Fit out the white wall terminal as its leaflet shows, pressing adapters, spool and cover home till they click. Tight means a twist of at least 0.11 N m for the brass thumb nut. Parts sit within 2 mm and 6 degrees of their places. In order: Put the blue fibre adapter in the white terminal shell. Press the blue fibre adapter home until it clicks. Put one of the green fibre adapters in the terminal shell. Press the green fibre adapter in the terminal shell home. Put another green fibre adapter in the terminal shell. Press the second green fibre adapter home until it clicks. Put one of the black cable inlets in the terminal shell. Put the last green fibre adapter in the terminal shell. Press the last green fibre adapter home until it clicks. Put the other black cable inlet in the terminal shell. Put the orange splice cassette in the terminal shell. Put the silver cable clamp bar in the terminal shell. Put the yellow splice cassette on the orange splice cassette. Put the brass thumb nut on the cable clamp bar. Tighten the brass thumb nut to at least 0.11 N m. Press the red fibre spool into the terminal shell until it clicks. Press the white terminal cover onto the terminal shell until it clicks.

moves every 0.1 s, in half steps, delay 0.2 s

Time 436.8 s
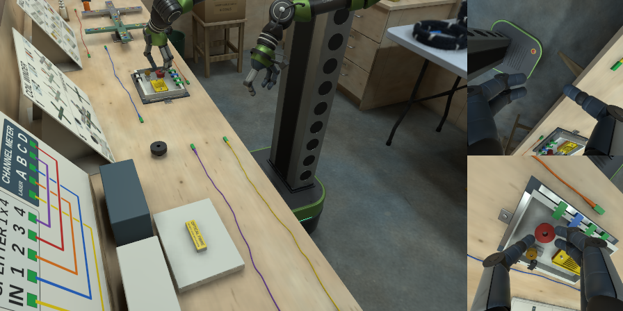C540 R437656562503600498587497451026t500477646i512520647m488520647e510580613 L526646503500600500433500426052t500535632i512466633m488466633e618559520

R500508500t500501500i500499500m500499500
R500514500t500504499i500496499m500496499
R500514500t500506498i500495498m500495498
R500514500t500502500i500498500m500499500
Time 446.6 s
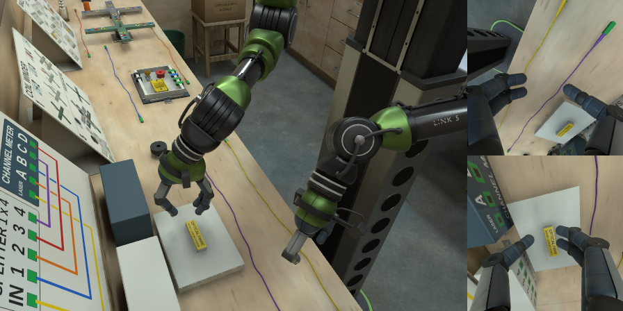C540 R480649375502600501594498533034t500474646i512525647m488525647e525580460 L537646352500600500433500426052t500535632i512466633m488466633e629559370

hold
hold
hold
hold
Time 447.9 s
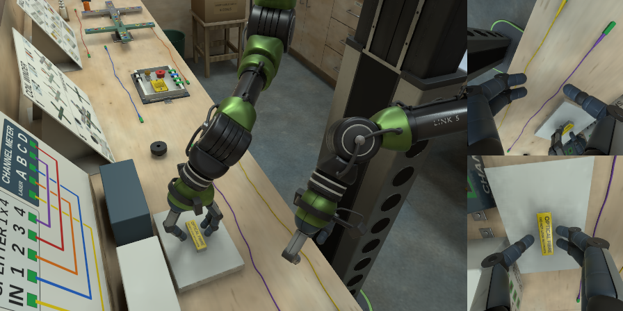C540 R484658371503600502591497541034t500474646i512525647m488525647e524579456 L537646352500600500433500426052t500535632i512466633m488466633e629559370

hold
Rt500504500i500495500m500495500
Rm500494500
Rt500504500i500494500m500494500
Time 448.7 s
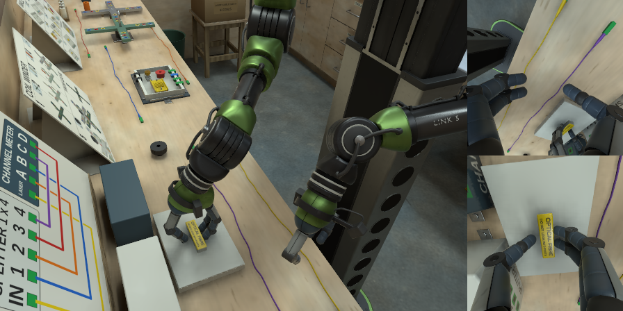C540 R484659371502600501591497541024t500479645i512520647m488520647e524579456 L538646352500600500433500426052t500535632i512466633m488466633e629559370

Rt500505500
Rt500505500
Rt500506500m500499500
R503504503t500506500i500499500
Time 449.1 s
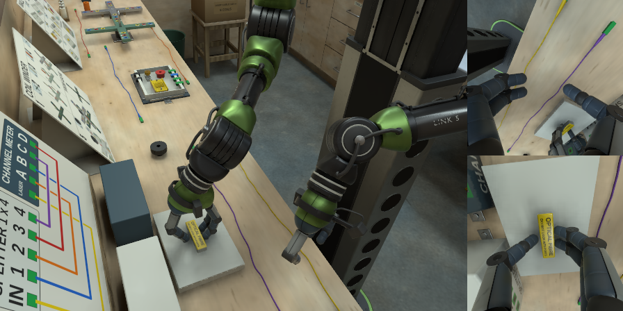C540 R484659370502600501591498541023t500481646i512522647m488522647e524579456 L537646352500600500433500426052t500535632i512466633m488466633e629559370

Rt500506500m500499500
Rt500506500
Rt500504498i500497499m500496499
Rt500508496i500492497m500492497
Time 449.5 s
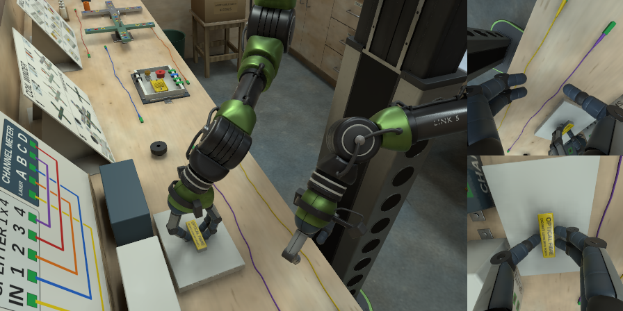C540 R484659370502600501591498541019t500486646i512522647m488522647e524579456 L537646352500600500433500426052t500535632i512466633m488466633e629559370

Rt500512494i500488496m500488496
hold
R501498503t500512495
R501492503
R501484503
R500476500
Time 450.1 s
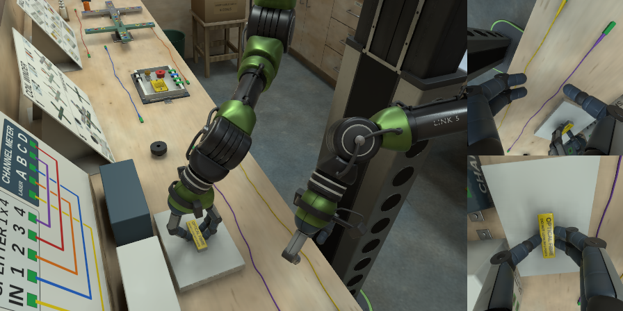C540 R484659371503600502591497541017t500487645i512521646m488521646e524579456 L537646352500600500433500426052t500535632i512466633m488466633e629559370

R501468503
R501460503
R501454503
R501450503
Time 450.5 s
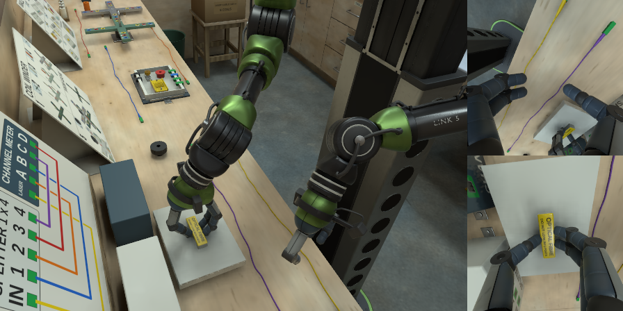C540 R484656371503600502591497541017t500487645i512521646m488521646e524579457 L537646352500600500433500426052t500535632i512466633m488466633e629559370

R500450500
R500454500
R500468500
hold
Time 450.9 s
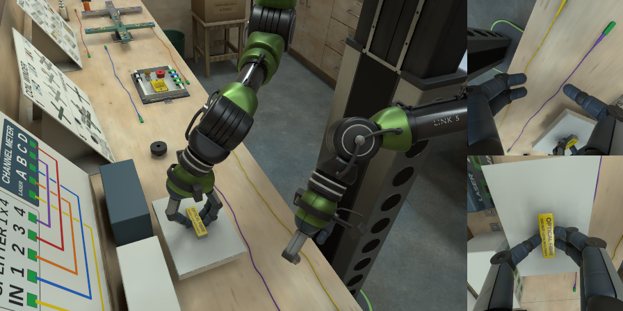C540 R484647371503600501591497541017t500487645i512521646m488521646e524579458 L537646352500600500433500426052t500535632i512466633m488466633e629559370

hold
hold
hold
R501490524498510499500
R501484550499520497500
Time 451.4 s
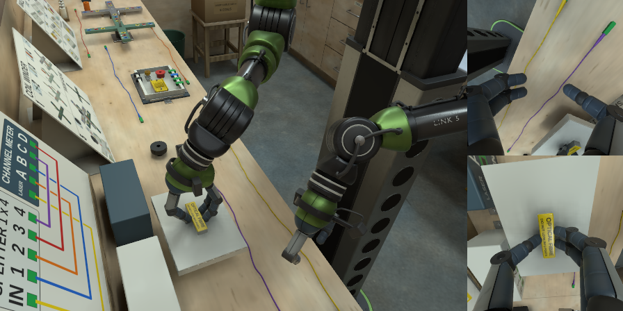C540 R484645371503600502591497541017t500487645i512521646m488521646e524579459 L537646352500600500433500426052t500535632i512466633m488466633e629559370

R499476580499532497500
R498472599501540498500
R496470609501546498500
R494472610501550498500
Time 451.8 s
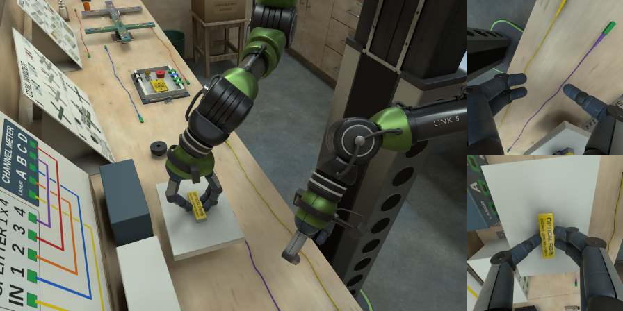C540 R484642379504600500595496529017t500487645i512521646m488521646e526580464 L537646352500600500433500426052t500535632i512466633m488466633e629559370

R490474608501550498500
R487478605501550498500
R485482604503550499500
R481486603503550499500
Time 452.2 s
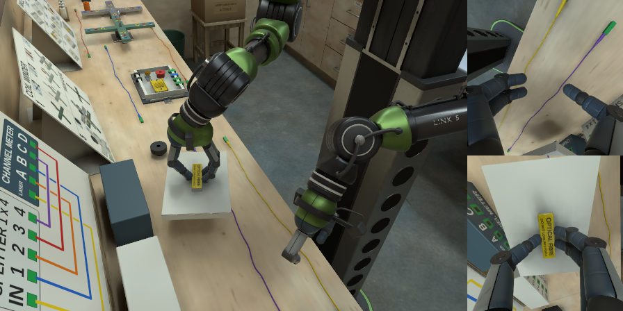C540 R483638396505600499600495502017t500487645i512521646m488521646e531580475 L537646352500600500433500426052t500535632i512466633m488466633e629559370

R480488602504550500500
R477490599504550500500
R473494597504550502500
R472496594504550500500
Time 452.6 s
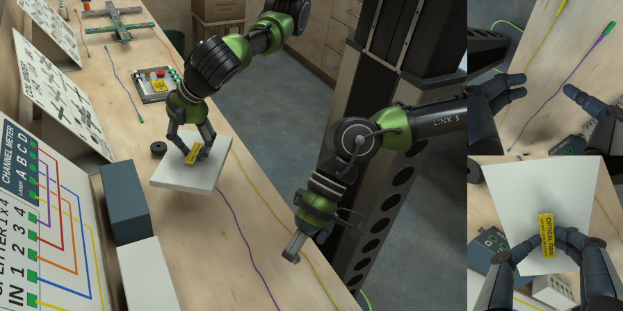C540 R479635413506600498596494474017t500487645i512521646m488521646e536579483 L537646352500600500433500426052t500535632i512466633m488466633e629559370

R472498594504550500500
R470500594504550500500
R468500593504550500500
R466502592504550500500
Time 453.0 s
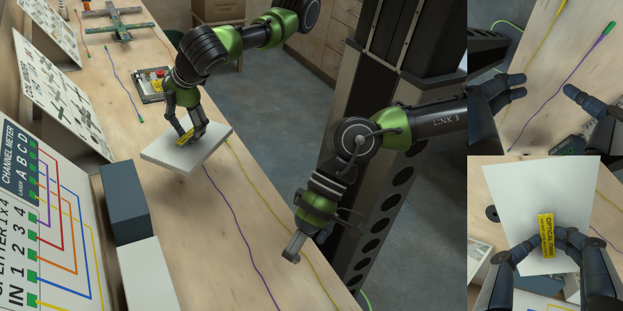C540 R475635429506600498585494447017t500487645i512521646m488521646e542577486 L537646352500600500433500426052t500535632i512466633m488466633e629559370

R467502590504550500500
R467504590504550500500
R467504590506550500500
R466504592506550500500
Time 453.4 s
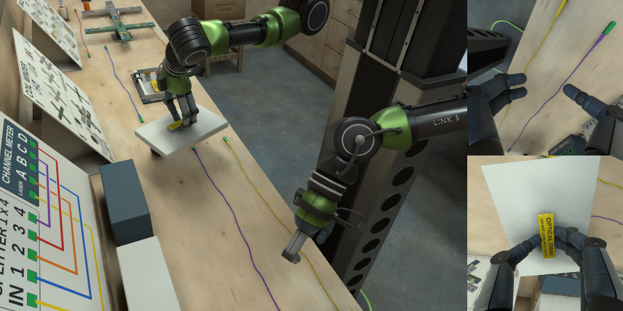C540 R469635444506600498566495425017t500487645i512521646m488521646e546577483 L537646352500600500433500426052t500535632i512466633m488466633e629559370

R466504592504550500500
R466504592504550500500
R466504592504550500500
R468504593504550500500
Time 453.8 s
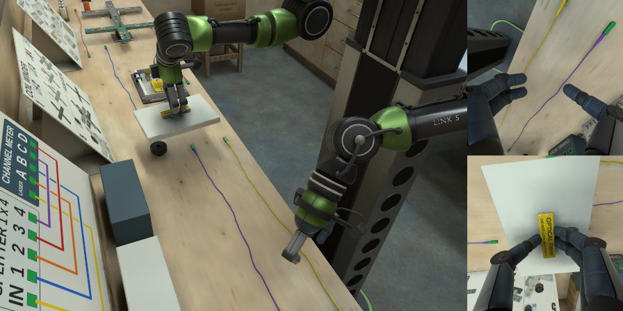C540 R463636459506600499542496409017t500487645i512521646m488521646e547578477 L537646352500600500433500426052t500535632i512466633m488466633e629559370

R467504595504548500500
R467502595504548502500
R469502595504550502500
R471504596504550502500
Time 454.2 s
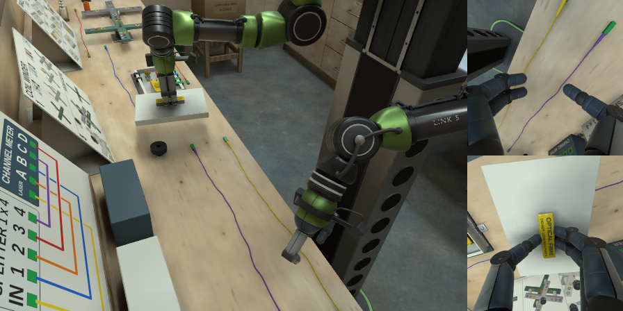C540 R458637474506600499515498401017t500487645i512521646m488521646e543579471 L537646352500600500433500426052t500535632i512466633m488466633e629559370

R470504598504550502500
R470504598504550502500
R472504599504550502500
R472504599502550501500
